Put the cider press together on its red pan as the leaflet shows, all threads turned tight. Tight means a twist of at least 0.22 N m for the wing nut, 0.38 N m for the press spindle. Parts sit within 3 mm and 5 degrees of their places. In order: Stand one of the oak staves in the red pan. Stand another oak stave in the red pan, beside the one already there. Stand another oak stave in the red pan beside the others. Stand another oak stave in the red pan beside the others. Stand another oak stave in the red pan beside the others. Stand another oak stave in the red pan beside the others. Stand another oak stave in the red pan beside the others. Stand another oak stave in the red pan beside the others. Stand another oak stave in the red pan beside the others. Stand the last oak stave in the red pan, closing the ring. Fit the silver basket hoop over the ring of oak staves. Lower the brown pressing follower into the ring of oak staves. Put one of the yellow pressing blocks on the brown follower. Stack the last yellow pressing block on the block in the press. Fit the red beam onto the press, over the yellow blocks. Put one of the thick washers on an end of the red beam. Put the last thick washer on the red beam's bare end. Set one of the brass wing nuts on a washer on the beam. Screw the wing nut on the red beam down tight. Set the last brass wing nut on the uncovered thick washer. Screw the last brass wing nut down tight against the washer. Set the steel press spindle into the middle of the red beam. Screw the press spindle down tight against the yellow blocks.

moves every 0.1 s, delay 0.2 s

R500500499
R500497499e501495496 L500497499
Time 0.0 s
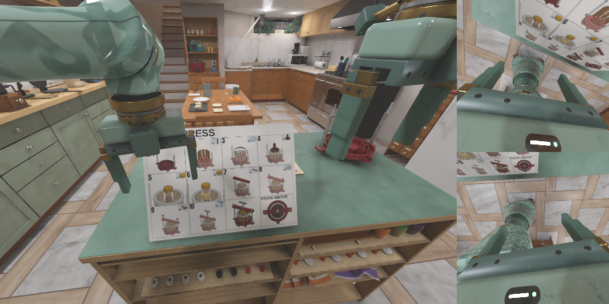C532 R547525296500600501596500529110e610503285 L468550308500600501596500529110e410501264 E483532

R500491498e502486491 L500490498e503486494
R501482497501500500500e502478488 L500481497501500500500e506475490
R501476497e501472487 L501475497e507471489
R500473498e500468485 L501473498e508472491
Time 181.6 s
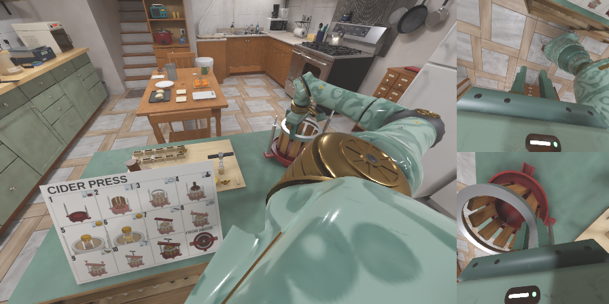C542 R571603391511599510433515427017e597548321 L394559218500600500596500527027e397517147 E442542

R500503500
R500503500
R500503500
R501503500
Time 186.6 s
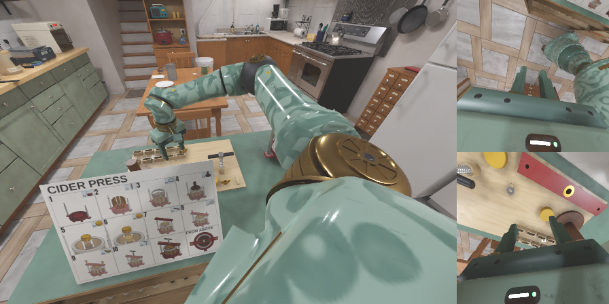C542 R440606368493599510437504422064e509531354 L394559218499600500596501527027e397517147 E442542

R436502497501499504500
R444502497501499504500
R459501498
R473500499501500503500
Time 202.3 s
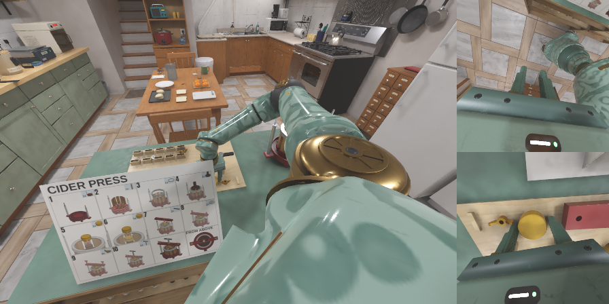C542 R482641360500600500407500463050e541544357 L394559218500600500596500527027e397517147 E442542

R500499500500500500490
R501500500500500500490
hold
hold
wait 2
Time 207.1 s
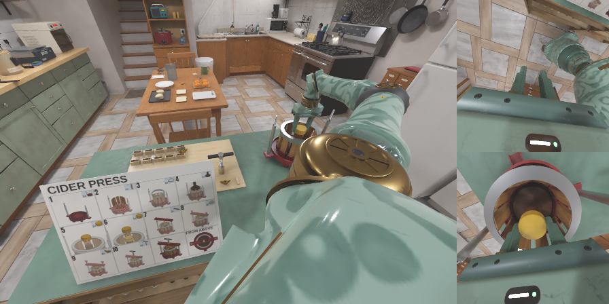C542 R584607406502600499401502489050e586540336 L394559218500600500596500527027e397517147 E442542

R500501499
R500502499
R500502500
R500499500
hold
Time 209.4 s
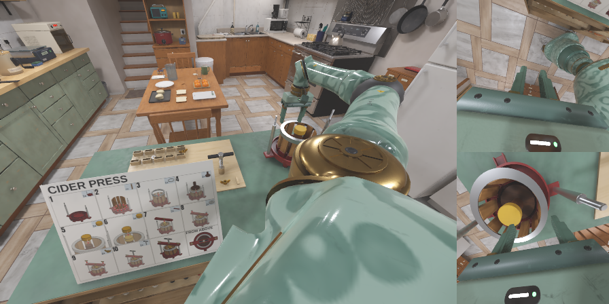C542 R561598411502600499401502489072e578537342 L394559218500600500596501527027e397517147 E442542

R433512502500500501504
R433512495
R434513489
R435513483
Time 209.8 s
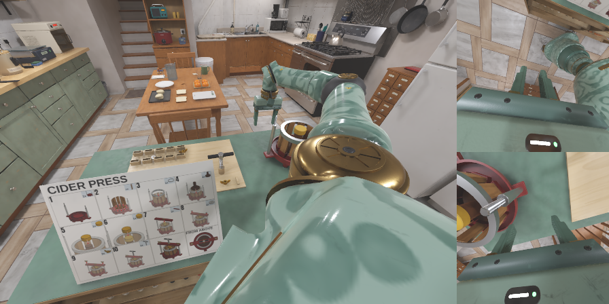C542 R536603413501600499401501488076e565539350 L394559218500600500596501527027e397517147 E442542

R436513478e475502510
R438513474
R439512472
R439513470
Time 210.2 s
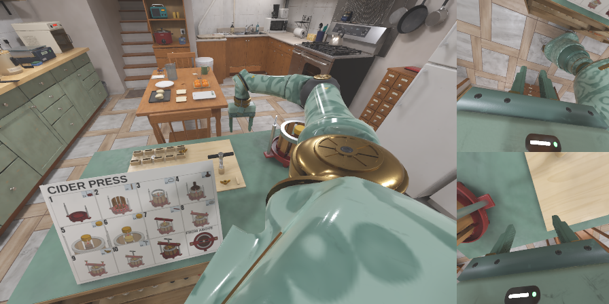C542 R505609405501600500401501488076e554540354 L394559218500600500596501527027e397517147 E442542

R439512470
R439512471
R440513471
R439513471
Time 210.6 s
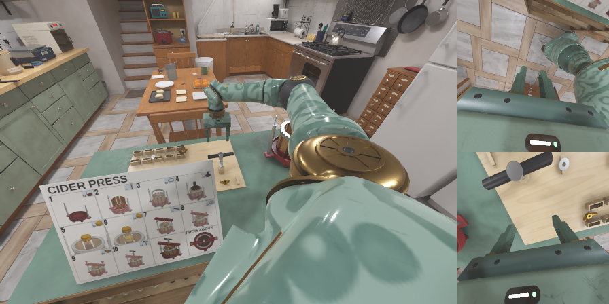C542 R479615393501600500401501488076e540543357 L394559218500600500596501527027e397517147 E442542

R439513470
R440513471
R440512471
R444511473
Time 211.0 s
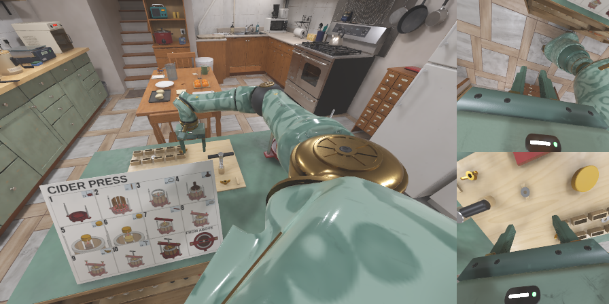C542 R457620382501600500401501488076e519548356 L394559218499600500596501527027e397517147 E442542

R450510476
R463507482
R476504489
R488502495
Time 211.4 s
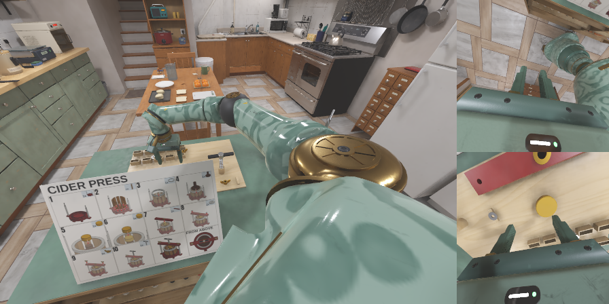C542 R434625372501600500401501488076e499552349 L394559218500600500596501527027e397517147 E442542

R495501498
hold
hold
hold
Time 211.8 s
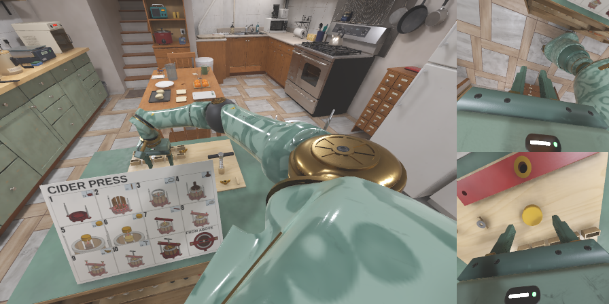C542 R429626370500600500401500488076e496553347 L394559218500600500596500527027e397517147 E442542

R501508501
R501518502
R500528502
R500532502
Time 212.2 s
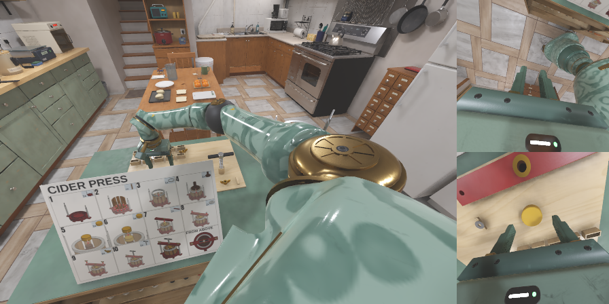C542 R429630370500600500401500488076e495555347 L394559218500600500596500527027e397517147 E442542

R500528501
R501519500
R500509500
hold
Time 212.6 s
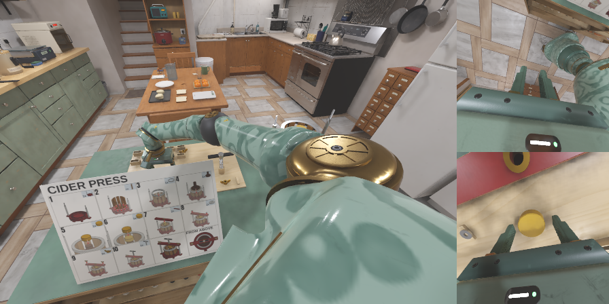C542 R430641371500600500401500488076e491561342 L394559218500600500596500527027e397517147 E442542

R500500500
R500500500500500500460
R501500500500500500460
R500499500500500500460
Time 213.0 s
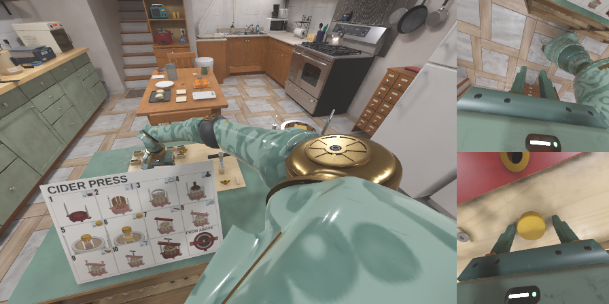C542 R430642371500600500401500488074e491562342 L394559218500600500596500527027e397517147 E442542

R501499500500500500460
R500499499500500500490
R500499500500500500490
R500499500500500500490
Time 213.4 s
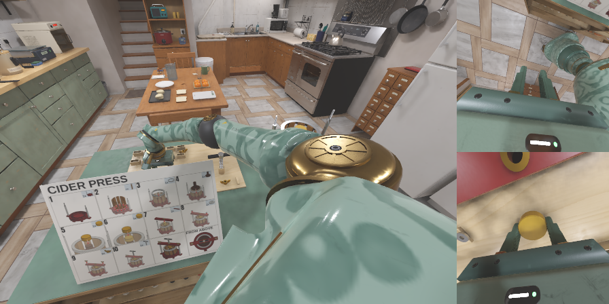C542 R430642371500600500401500488050e491562342 L394559218500600500596500527027e397517147 E442542

hold
hold
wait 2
R500491500
R502480501
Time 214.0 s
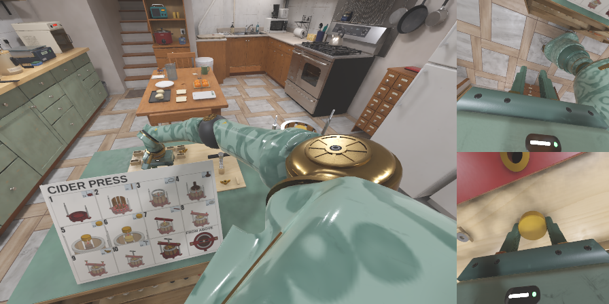C542 R430642371500600500401500488050e491562342 L394559218500600500596500527027e397517147 E442542

R511470506500499500500
R523466513
R539471523499498500500
R552479531499497500500
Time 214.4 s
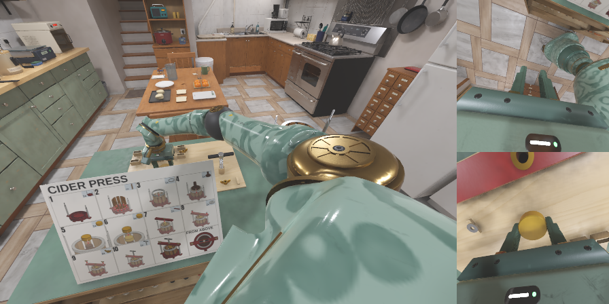C542 R434631373500600501401500487050e498555348 L394559218500600500596500527027e397517147 E442542

R558484536499497500500
R559485537500497500500
R558485536500497500500
R557484535500497500500
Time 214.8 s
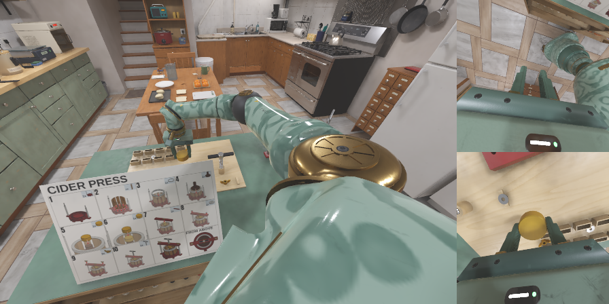C542 R456623387500600500401500483050e519549356 L394559218500600500596500527027e397517147 E442542

R557484535500497500500
R557485536500497500500
R557485536500497500500
R557484536
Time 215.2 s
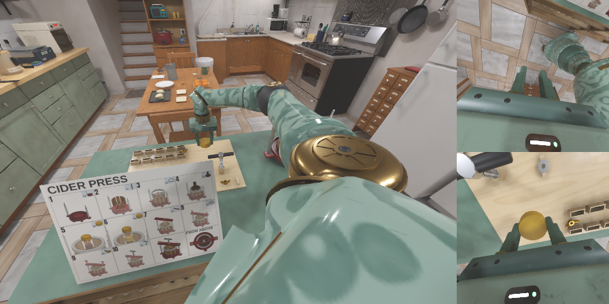C542 R480617402499600500402499479050e535545357 L394559218500600500596500527027e397517147 E442542

R557484535501498499500
R557485535501497499500
R559484532501497500500
R561484527501497500500
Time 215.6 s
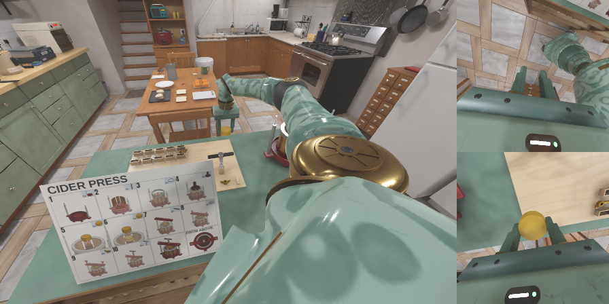C542 R504611416500600499403500475050e543543357 L394559218500600500596500527027e397517147 E442542

R564484519501497500500
R565484510501497500500
R566484501500497499500
R567484492500497499500
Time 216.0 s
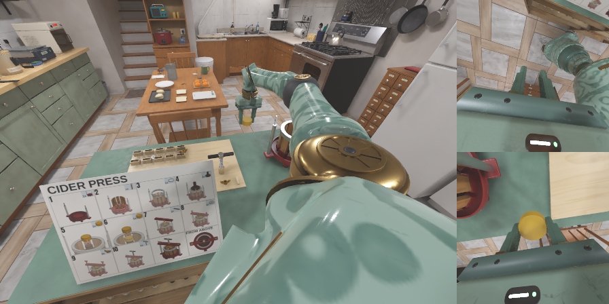C542 R531604424499600500404499471050e551540355 L394559218500600500596500527027e397517147 E442542

R565485484500497500500
R563486477500497500500
R562487473500497500500
R560488472e544500470
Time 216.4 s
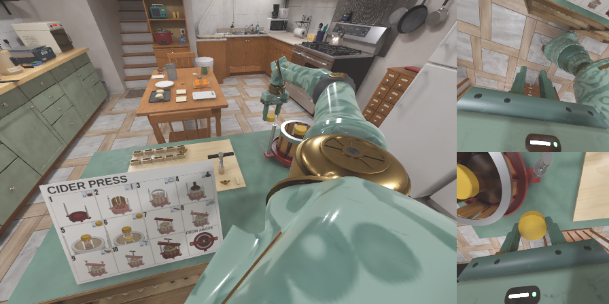C542 R558598418500600500406500466050e571538347 L394559218500600500596500527027e397517147 E442542

R555490474499498500500e535504471
R547495477499498500500e526502477
R529506486
R512514495
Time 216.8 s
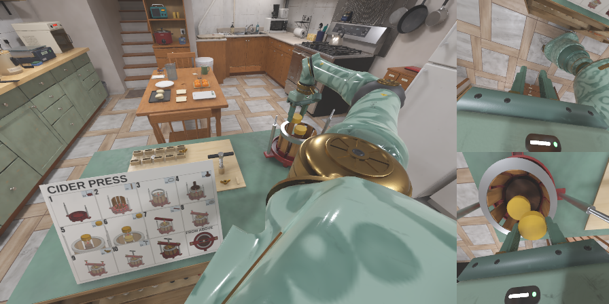C542 R581594407500600500407500464050e586538335 L394559218500600500596500527027e397517147 E442542

R501511500
hold
hold
R501499499
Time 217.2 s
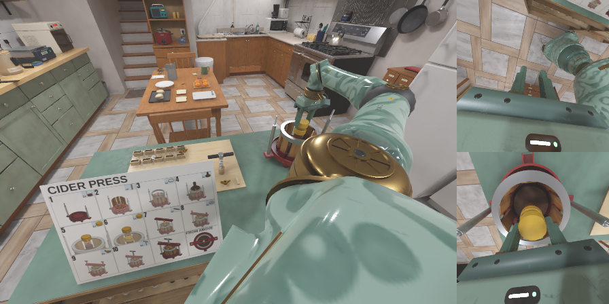C542 R584598406500600499407500463050e587539334 L394559218500600500596500527027e397517146 E442542

hold
hold
hold
hold
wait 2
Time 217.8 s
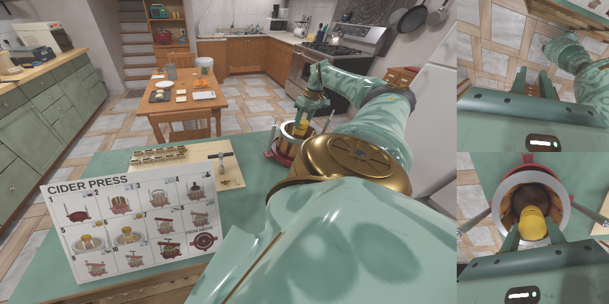C542 R584598406500600500407500463050e587539334 L394559218500600500596500527027e397517147 E442542

hold
R501503500501500499500
R501507501501500498500
R501508500500500498500
R500506500
R500503500
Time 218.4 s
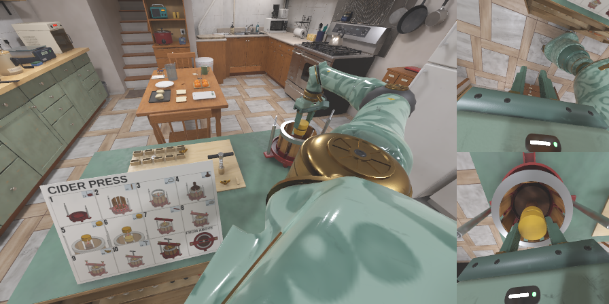C542 R584601406502600500407502463050e587540334 L394559218500600500596500527027e397517147 E442542

R500501500
hold
hold
hold
R500501500
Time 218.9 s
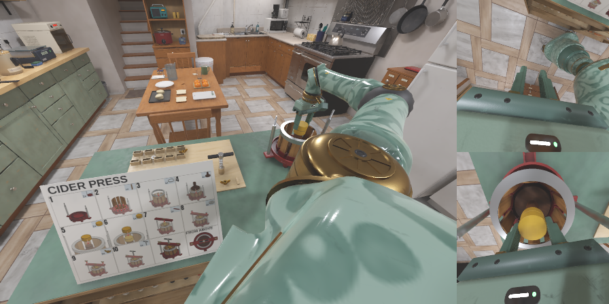C542 R584602406502600500407502463050e587540334 L394559218500600500596500527027e397517147 E442542

R500502500
R500499500
hold
hold
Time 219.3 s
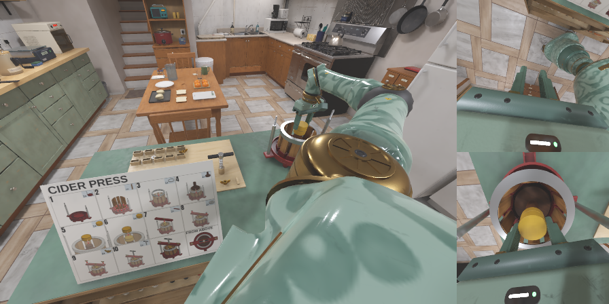C542 R584602406502600500407502463050e587540335 L394559218500600500596500527027e397517147 E442542

hold
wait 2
R500500500500500500522
hold
hold
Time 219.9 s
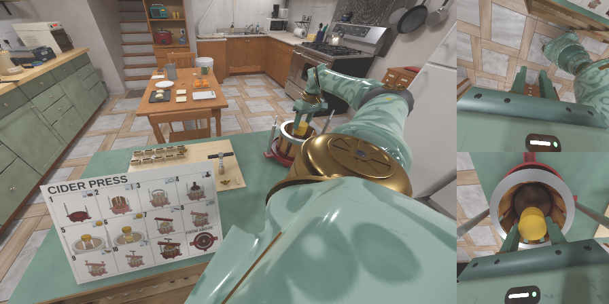C542 R584602406502600500407502463050e587540334 L394559218500600500596500527027e397517147 E442542

hold
R500499500
R500491500
R499482498
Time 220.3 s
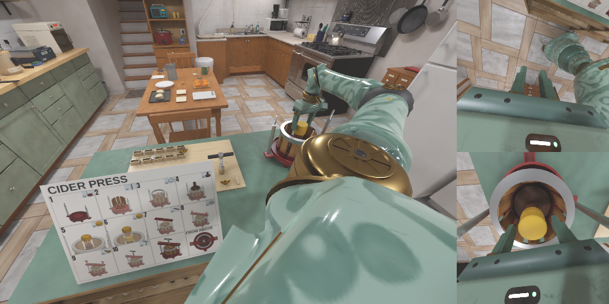C542 R584602406502600500407502463072e587540334 L394559218500600500596500527027e397517147 E442542

R491473492500497500500
R480470484500493501500
R464482473499489501500
R451500465499486502500e514504483
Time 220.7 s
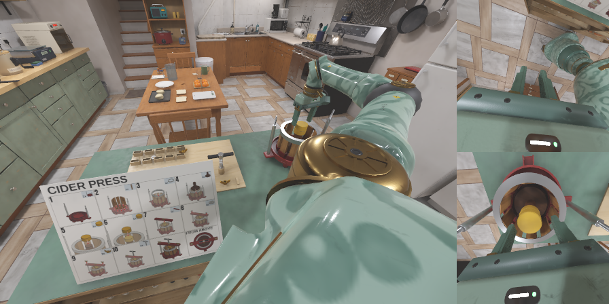C542 R580592403502600501409502459072e590537331 L394559218500600500596501527027e397517147 E442542

R443511461499484503500e510509488
R441513460499484503496e507509491
R440513461498483503500e500507500
R439513464499483503500e496507505
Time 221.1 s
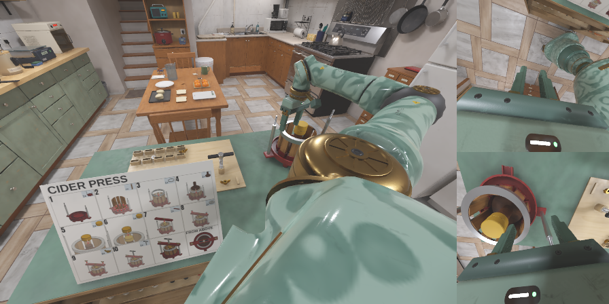C542 R558594389500600501419500441068e594539326 L394559218500600500596500527027e397517147 E442542

R437513467499483503500e490507513
R436513470499483503500
R435512474499483503500
R434513476500483504500
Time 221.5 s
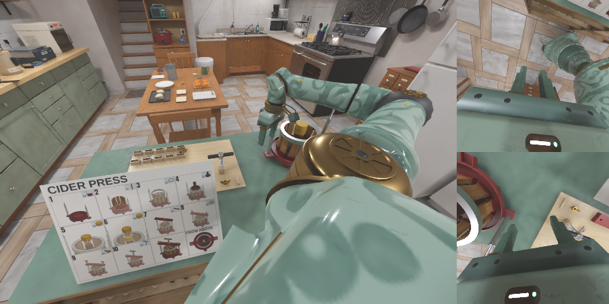C542 R528600374496600499439497421068e590541331 L394559218500600500596500527027e397517147 E442542

R433513478500483504500
R433513479500483504500
R432513479500483503500
R432512479501484503500
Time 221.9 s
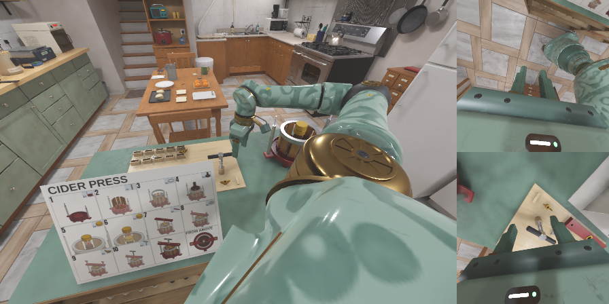C542 R504605367493600498457495410068e575540344 L394559218499600500596501527027e397517147 E442542

R432513479501484504500
R433512480501483504500
R433512479502483504500e436497516
R433512479502483504500e436500510
